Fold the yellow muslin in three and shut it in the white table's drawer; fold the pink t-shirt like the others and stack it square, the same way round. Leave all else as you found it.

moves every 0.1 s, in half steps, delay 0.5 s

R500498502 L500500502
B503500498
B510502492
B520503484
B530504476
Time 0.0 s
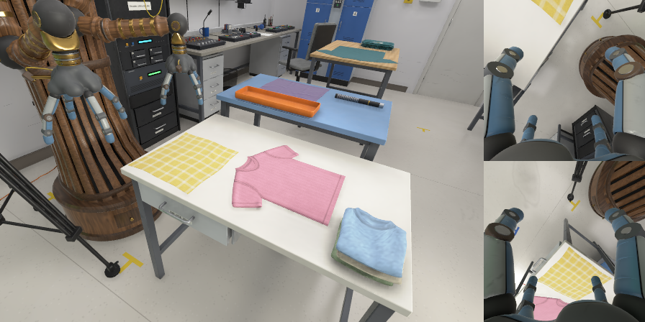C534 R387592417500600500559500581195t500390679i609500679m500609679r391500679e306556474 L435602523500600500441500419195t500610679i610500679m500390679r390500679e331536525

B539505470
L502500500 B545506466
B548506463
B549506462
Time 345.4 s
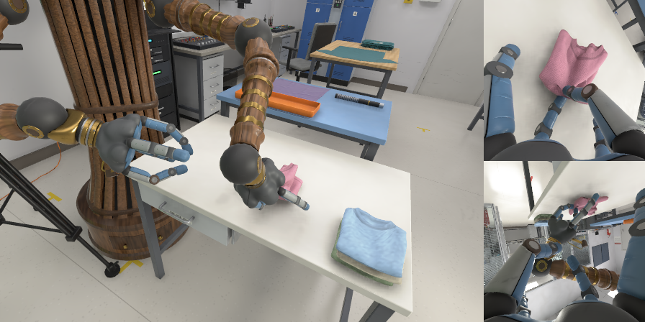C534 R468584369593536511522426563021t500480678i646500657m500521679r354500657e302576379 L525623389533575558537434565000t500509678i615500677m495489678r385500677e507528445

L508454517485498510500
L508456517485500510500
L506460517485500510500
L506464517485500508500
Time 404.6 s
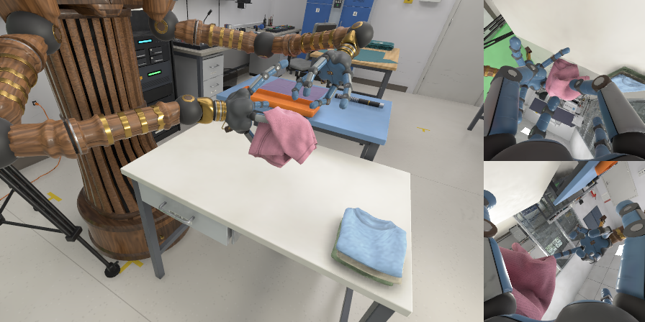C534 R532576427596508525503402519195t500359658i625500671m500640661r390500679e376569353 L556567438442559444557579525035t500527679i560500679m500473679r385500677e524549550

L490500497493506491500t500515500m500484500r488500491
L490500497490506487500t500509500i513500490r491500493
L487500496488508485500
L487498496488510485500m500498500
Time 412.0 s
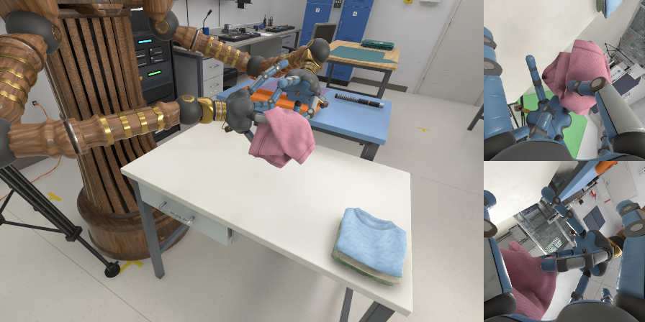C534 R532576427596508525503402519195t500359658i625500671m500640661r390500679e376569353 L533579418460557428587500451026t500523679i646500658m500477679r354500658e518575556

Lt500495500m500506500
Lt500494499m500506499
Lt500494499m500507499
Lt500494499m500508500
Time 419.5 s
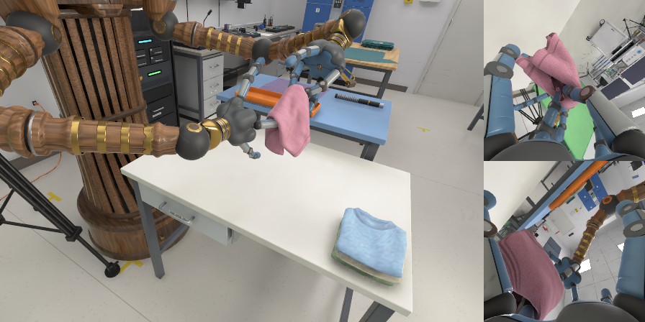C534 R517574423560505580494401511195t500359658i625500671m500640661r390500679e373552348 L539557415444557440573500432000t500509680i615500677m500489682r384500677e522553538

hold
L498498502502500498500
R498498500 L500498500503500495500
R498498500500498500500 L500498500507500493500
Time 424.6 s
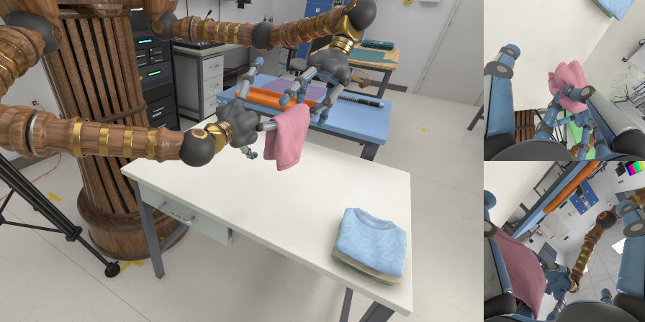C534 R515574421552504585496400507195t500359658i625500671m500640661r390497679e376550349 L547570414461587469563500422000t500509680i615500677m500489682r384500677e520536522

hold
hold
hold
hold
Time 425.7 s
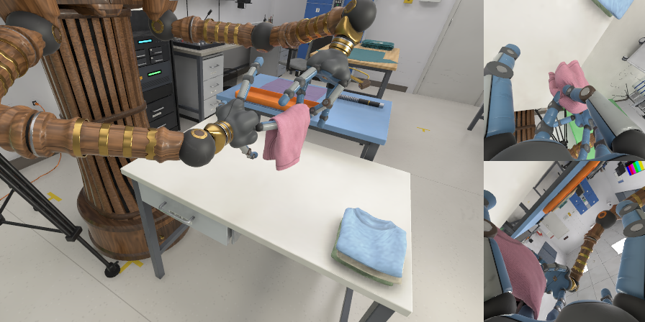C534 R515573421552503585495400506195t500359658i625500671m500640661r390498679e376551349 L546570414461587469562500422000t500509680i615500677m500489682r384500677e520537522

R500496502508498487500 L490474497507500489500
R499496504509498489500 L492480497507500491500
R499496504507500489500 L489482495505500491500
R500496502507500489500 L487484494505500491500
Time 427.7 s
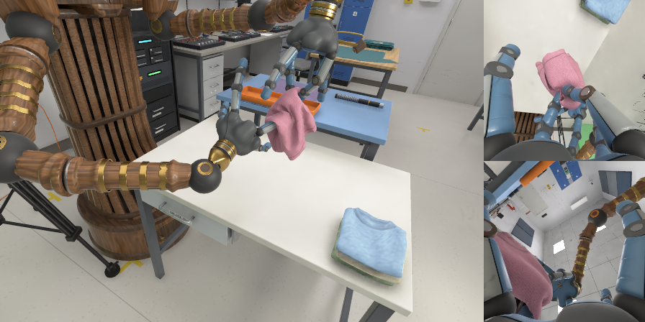C534 R515570421547469582465407486195t500359658i625500671m500640661r390498679e377581358 L537555407485598485562498421000t500509680i615500677m500489682r384500677e516518512

hold
hold
hold
hold
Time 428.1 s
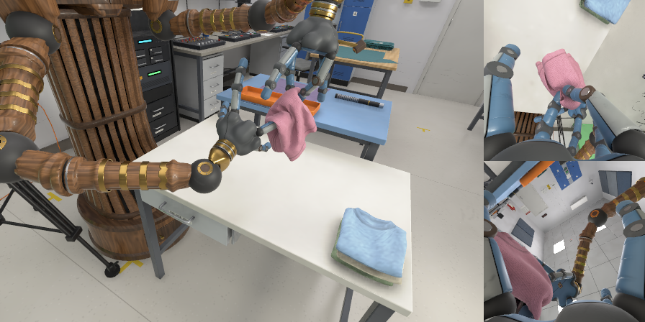C534 R515570421547469582465407485195t500359658i625500671m500640661r390498679e377581358 L537555407485598485562498421000t500509680i615500677m500489682r384500677e516518512

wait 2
R498496502498500498500 L500500502
R498496502496500501500 L503500504498500502500
R498496502495500505500 L509500509497500505500
R499496504493500507500 L514502512497500505500
R499496504491498507500 L518502514495500507500
R498496502491500509500r501503500 L520502513495500507500
R500494502489500512500 L518506514493498509500
R498494502490500514500 L514506512493500509500
R498494500488500514500 L514508512493500509500
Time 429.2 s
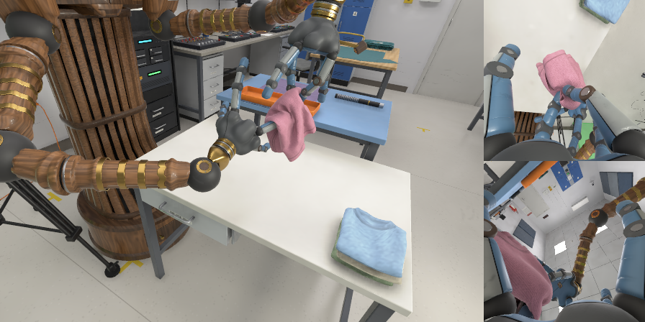C534 R515570421548472583467406487195t500359658i625500671m500640661r389497679e376579357 L538555408483597484562498421000t500509680i615500677m500489682r384500677e516519513

R498492500488500516500 L511510509493498511500
R498488500486500518500 L509514509492498513500
R496486501484500518500 L507520509492500513500
R498484500485500520500 L507524509492500513500
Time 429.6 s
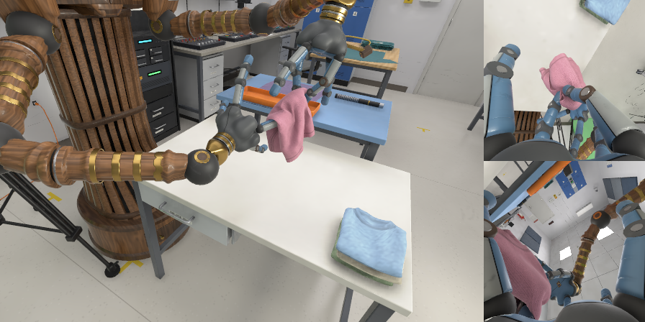C534 R515570421550481585475403493195t500359658i625500671m500640661r390498679e376571354 L542556410478595480562498422000t500509680i615500677m500489682r384500677e517522515

R496482503485500520500 L503524506492498513500
R496478503482500519500e512454498 L503524506492498513500e502524502
R498478500482500519500 L503518504490498514500
R498480500484498518500e526378511 L498512502490500515500e499516494
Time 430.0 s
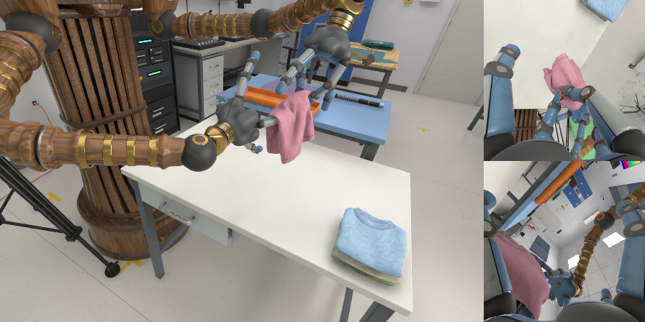C534 R515569421551495586488401501195t500359658i625500671m500640661r390499679e375557350 L544559411469592475563500422000t500509680i615500677m500489682r384500677e518526517

R496478503484498518500 L498506502490500515500e499518490
R496476503484498518500 L496500503490498515500
R496478503485498520500 L494502501490498517500
R498478500485498520500 L494500497488500518500
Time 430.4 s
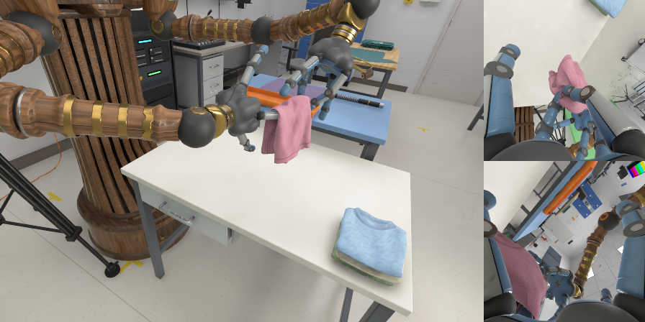C534 R514566421551513585505401513195t500359658i625500671m500640661r390496679e375541348 L546564413460586469563501423000t500509680i615500677m500489682r384500677e520532520

R496478499484498518500 L489500495488500518500
R496476501486498518500 L487500496490498515500
R496476501486500518500 L487500496490498515500
R496480501488498516500 L489500495490500514500
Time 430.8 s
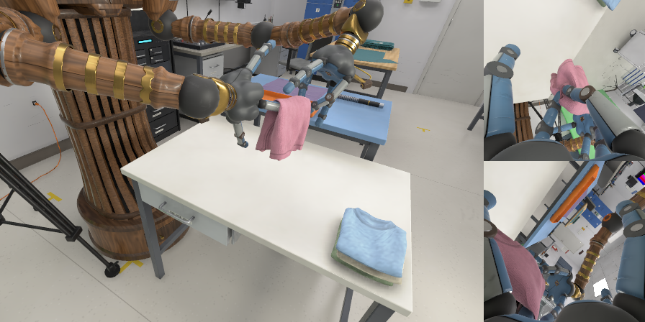C534 R514563421548530583520405523195t500359658i625500671m500640661r390498679e378517350 L546565413451578462564503423000t500509680i615500677m500489682r384500677e520537521

R496484501489498512500e521476519 L489500495491500511500
R496488501493498507500e515496508 L492502497495500509500
R498492500497498505500e514508502 L492498497
Re512510500 L494498499498500502500
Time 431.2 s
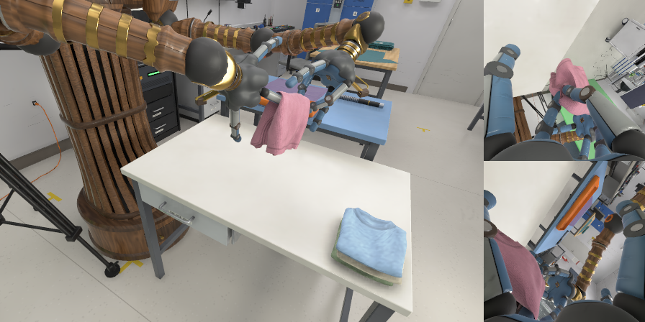C534 R513559420542546579534412533195t500359658i625500671m500640661r390498679e382499357 L544565411441568456564505423000t500509680i615500677m500489682r384500677e520542521

R498498502
hold
hold
hold
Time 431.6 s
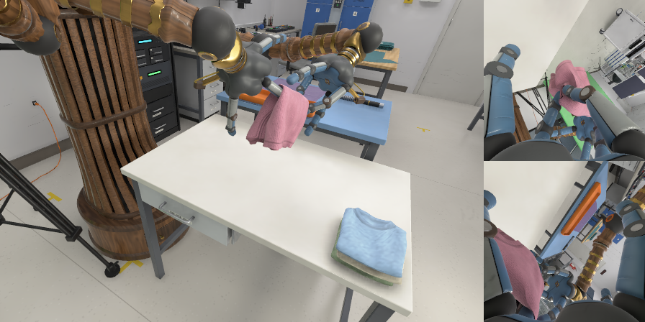C534 R512555420537555575543418539195t500359658i625500671m500640661r390498679e384491361 L542565410436559452563506423000t500509680i615500677m500489682r384500677e519547520

hold
hold
R498500502e507522493 L496498503502500498500
R498502502501500496500e504532487 L498496502
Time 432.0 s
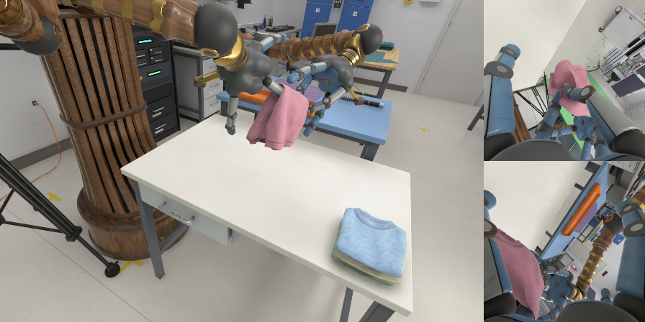C534 R512555419536556575543419540195t500359658i625500671m500640661r390498679e385491361 L542565410435558451563506423000t500509680i615500677m500489682r384500677e519547520

R498504502503500494500e500542482 L503494504503498495500
R500508502505498491500e499550480 L505492505505498491500
R500512502509498489500e499556478 L509490505507498489500
R501514504510500486500 L511490505509498489500
R501514504510500485500 L509490505510498486500
R500514502510500485500 L507488505510498486500
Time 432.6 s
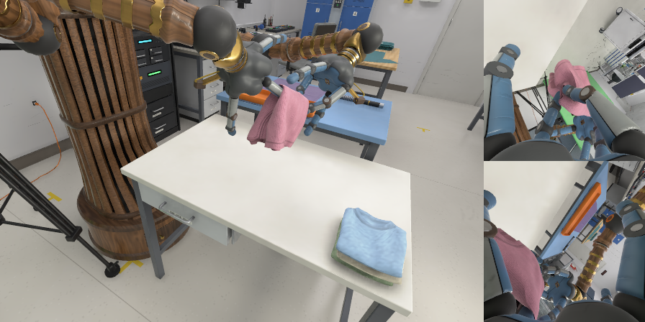C534 R512556420537555575542418539195t500359658i625500671m500640661r390499679e384493360 L542565410436560452563506423000t500509680i615500677m500489682r384500677e519547520

R500516502510500485500 L506486503510498486500
R501516504512500484500 L506486501510498486500
R501516504512500484500 L504488499510498486500
R500516502510500485500 L502488498508500487500
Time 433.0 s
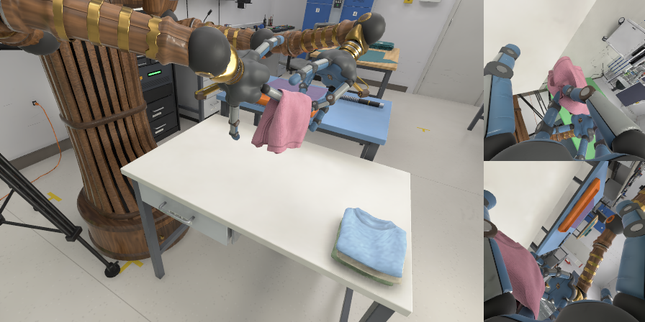C534 R513558420541547578534413534195t500359658i625500671m500640661r390500679e382503355 L545564411442567455565506424000t500509680i615500677m500489682r384500677e520542520

R500516502510500485500 L499486496508500487500
R499518504510500485500 L499486494508500487500
R499520504512500484500 L499486492508500487500
R500518502512500484500 L497486490506500487500
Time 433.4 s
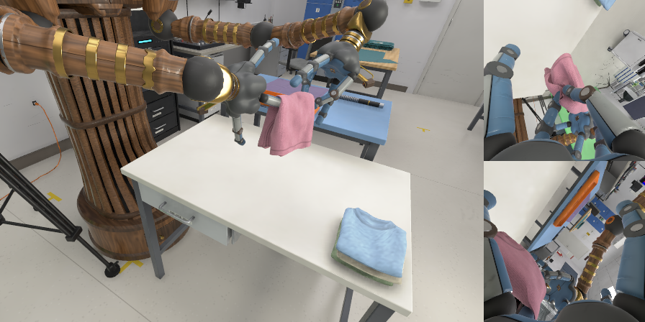C534 R514562421546535582523406527195t500359658i625500671m500640661r390500679e379516351 L548562411450576460567505426000t500509680i615500677m500489682r384500677e519536519

R500518502510500485500 L495486491506500487500
R501516504510500485500 L495486491508500487500
R501512504510500485500 L495486491508498487500
R500508502510500485500 L490486489506500487500e487474480
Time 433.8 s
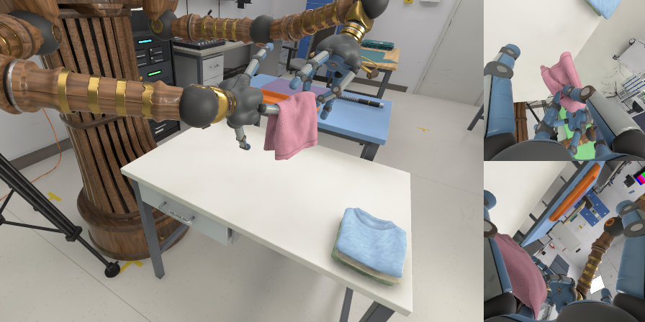C534 R514566421550523584512403519195t500359658i625500671m500640661r390500679e376531348 L548559410457583465567503426000t500509680i615500677m500489682r384500677e518531516

R500504502509500489500 L488488489505500491500
R498500502505500493500 L486486490501500496500
R499500504503500495500 L481488491501500496500
R499500504503500495500 L477488491
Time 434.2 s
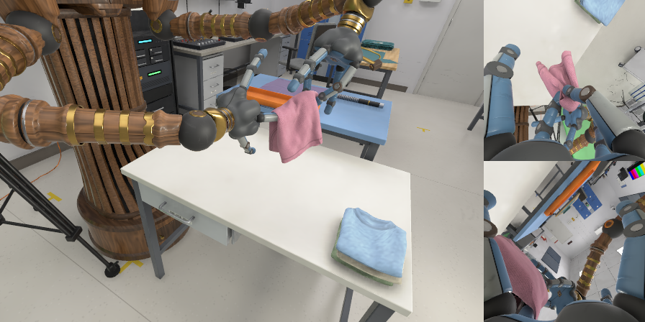C534 R514569421551509585500401511195t500359658i625500671m500640661r390500679e375548348 L548557407466589470568501426000t500509680i615500677m500489682r384500677e517526512

R499500504503500495500 L474488489502500498500
R500500502503500495500 L474488489502500498500
L477490491
R498498502502500498500 L481492493500500498500
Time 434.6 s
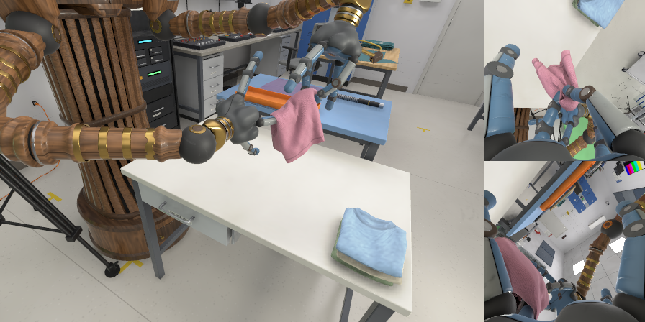C534 R515570421552501586492400506195t500359658i625500671m500640661r390500679e374558350 L546555405471592473568500426000t500509680i615500677m500489682r384500677e515521510

R498498502502500498500 L485494496
L488494500
hold
hold
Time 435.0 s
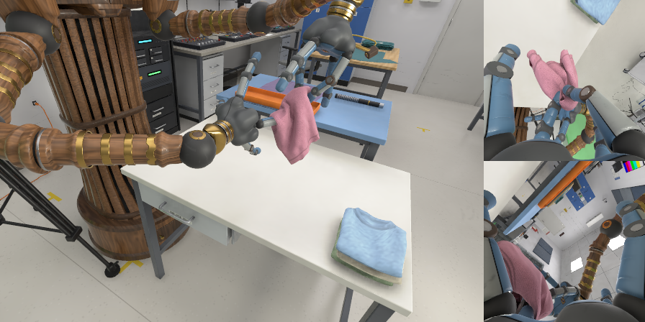C534 R515570421552497585489401503195t500359658i625500671m500640661r390500679e374562351 L541553402473593475568499426000t500509680i615500677m500489682r384500677e514520508

hold
hold
hold
hold
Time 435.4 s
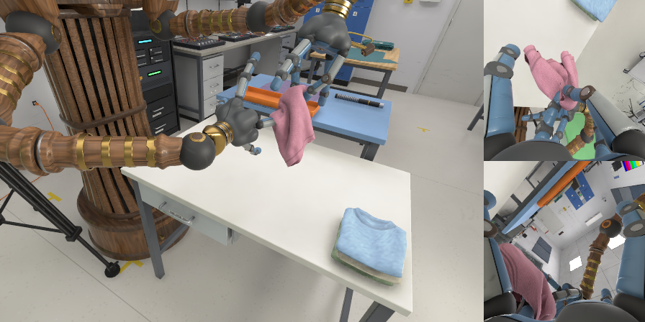C534 R514570421552496585488401502195t500359658i625500671m500640661r390500679e374564351 L538552400474593475568499426000t500509680i615500677m500489682r384500677e514520508

hold
hold
L499500504
R498498502500500498500 L499500506
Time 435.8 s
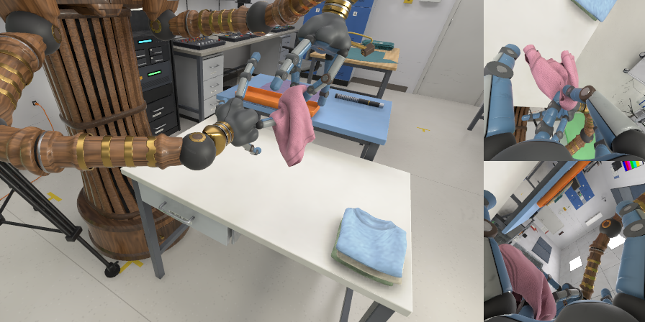C534 R515570421552496585488401502195t500359658i625500671m500640661r390500679e374564351 L538552400474593475568499426000t500509680i615500677m500489682r384500677e514520508

R496498501 L499502510502500498500
R492498497 L498504514
R489498495502498498500 L498504516
R490498497 L500506518
R490498497 L502508518502500498500e503502508
R489498495500500498500 L500508516e503498506
R487498494 L498504514
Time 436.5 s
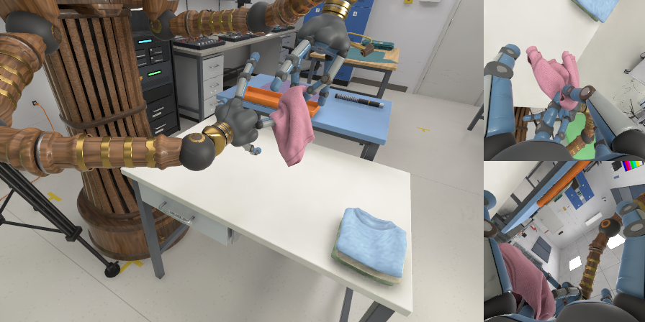C534 R514570421552495585487401502195t500359658i625500671m500640661r390500679e374564351 L538552402475594475568499426000t500509680i615500677m500489682r384500677e514520509

R487496494502500498500 L502504514500500498500
R487496494502500498500 L504506514
R487498494 L504508512
R487498494502500498500 L503508510
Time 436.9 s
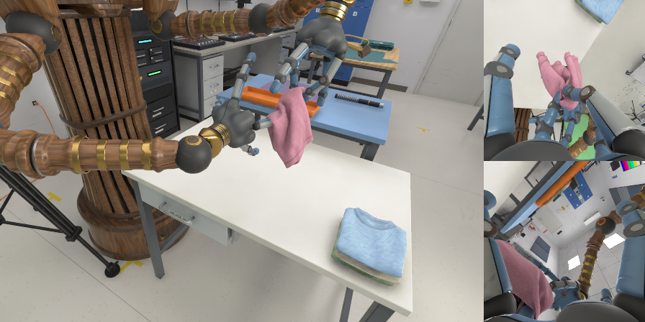C534 R512570420551494586486401501195t500359658i625500671m500640661r390500679e372565351 L539554405476594476568499426000t500509680i615500677m500489682r384500677e516521513

R487498494 L503506510
R485498494502500498500 L504506512
R483498492 L504506512
R483498492499500496500 L503506510
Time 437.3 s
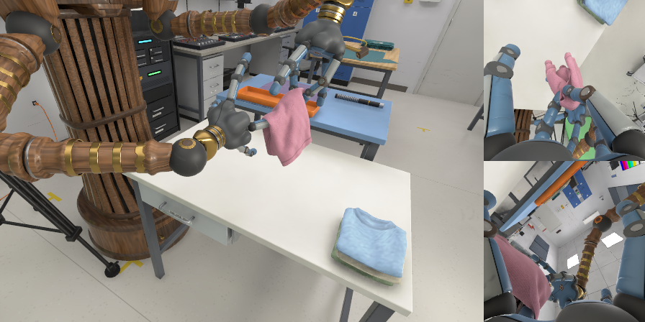C534 R509570418551492585485401500195t500359658i625500671m500640661r390500679e369567351 L539556407477594476568498426000t500509680i615500677m500489682r384500677e518522516

R485498492499500496500 L503504508498500500500
R485498492502500498500 L503506508
R483498492 L503506508
R485498492502500498500 L501506506
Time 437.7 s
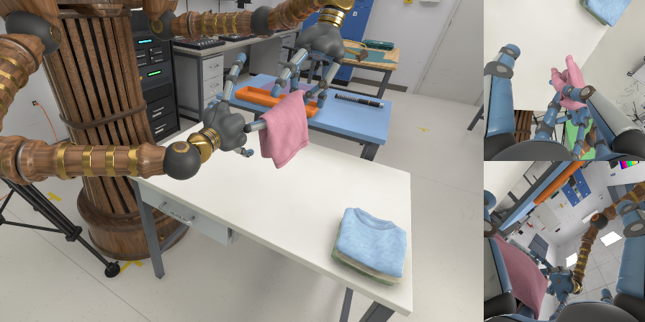C534 R506570416551490585484401499195t500359658i625500671m500640661r390500679e366568350 L541558409477594476568498426000t500509680i615500677m500489682r384500677e518523518

R487496494 L501504506
R489498495 L503502506
R494498499
R496498501
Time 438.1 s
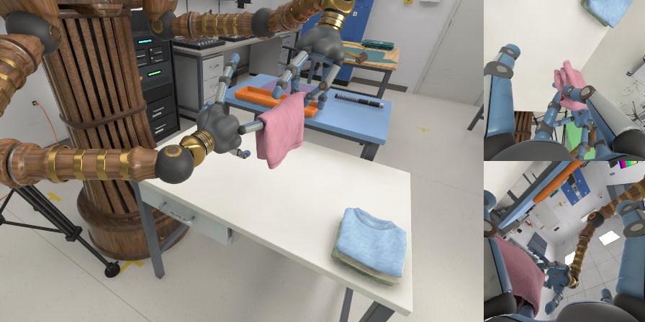C534 R503569413551489585482402498195t500359658i625500671m500640661r390500679e363570350 L542559410477594475568498426000t500509680i615500677m500489682r384500677e519525520

hold
hold
hold
hold
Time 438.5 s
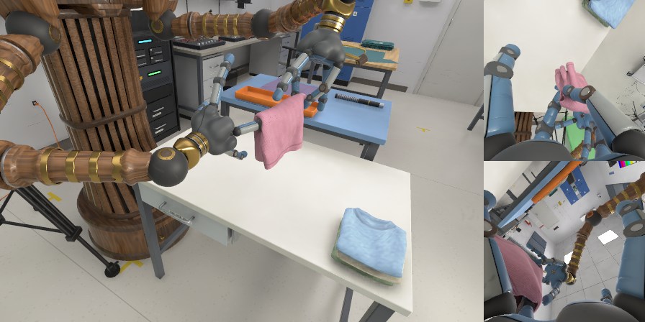C534 R500569411551488585481402497195t500359658i625500671m500640661r390500679e360571350 L542560411477594475568498426000t500509680i615500677m500489682r384500677e519526520

hold
hold
hold
hold
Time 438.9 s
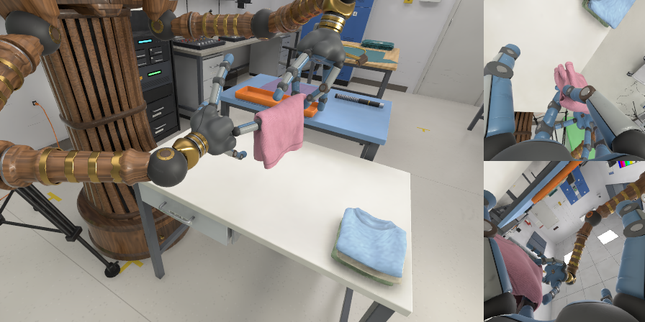C534 R500569411551488585481402497195t500359658i625500671m500640661r390500679e360571350 L542560411477594475568498426000t500509680i615500677m500489682r384500677e519526520

hold
hold
hold
hold
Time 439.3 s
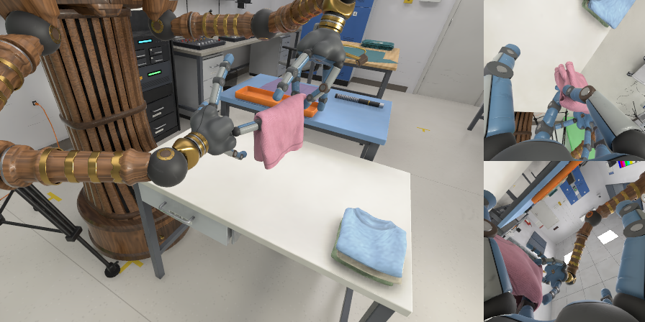C534 R500569411551488585481402497195t500359658i625500671m500640661r390500679e360571350 L542560411477594475568498426000t500509680i615500677m500489682r384500677e519526520

hold
hold
hold
Re507524509
Re509548519
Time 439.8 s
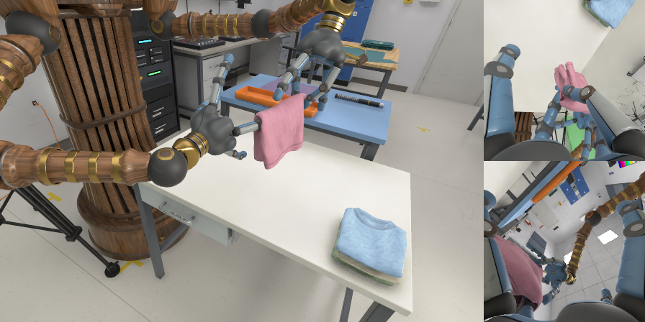C534 R500569411551488585481402497195t500359658i625500671m500640661r390500679e360571350 L542560411477594475568498426000t500509680i615500677m500489682r384500677e519526520

Re509552521 L498500502
R500498502500500498500e510564527
Re512558527
Re512550527
Re512550529
Re514550530
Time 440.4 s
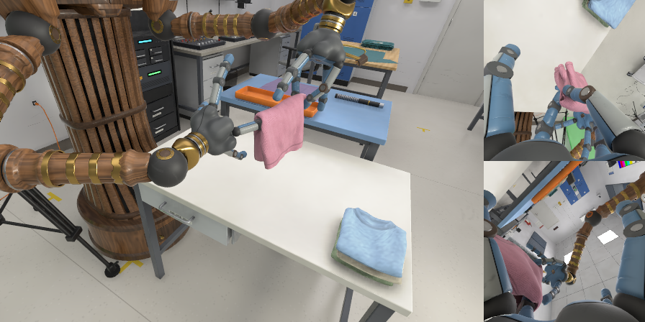C534 R500569411551488585481402498195t500359658i625500671m500640661r390500679e360574351 L542560411477594475568498426000t500509680i615500677m500489682r384500677e519526520

Re516546530
R496498503e513534522
R496500501e506516511 L498496502
R492502497e501506504 L498494502
